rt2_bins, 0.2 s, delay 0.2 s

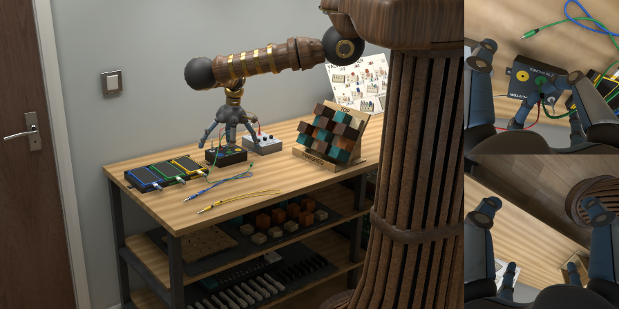R 410 -497 283, 0 0 -100, 0 100 0, 195, tips 0 -110 179, 109 0 179, 0 109 179, -109 0 179. L 635 388 73, 3 9 -100, -97 23 -1, 6, tips 0 12 162, 117 0 177, 1 -14 162, -115 0 177. Base. Camera -1331 1166 938, 85 -34 -39, -38 -93 -1

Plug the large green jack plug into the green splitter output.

0 128 128 128 128 128 128 0 128 128 128 128 128 128 128 128 128 128 128 128 128 128 126 128 128 128 255 128 128 128 128 128 128 128 128 128 128 128 128 128 128 128
